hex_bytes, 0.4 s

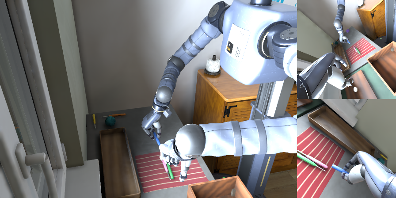R 24 755 939, 29 96 6, -94 30 -17, 3, tips 15 32 124, 16 53 126, 7 45 63, -10 42 56, -22 42 51. L 84 557 542, 0 100 0, 21 0 -98, 28, tips 15 -17 124, 15 -76 125, 6 -44 75, -10 -40 66, -21 -39 60. Base. Camera 842, 0 50 86, 100 1 0

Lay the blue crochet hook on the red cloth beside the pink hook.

D0B8138349737F3840FFF800800800800800800800800800800800800800800800800800800800800800B51800800800800800800800800800800800800800800800800800800
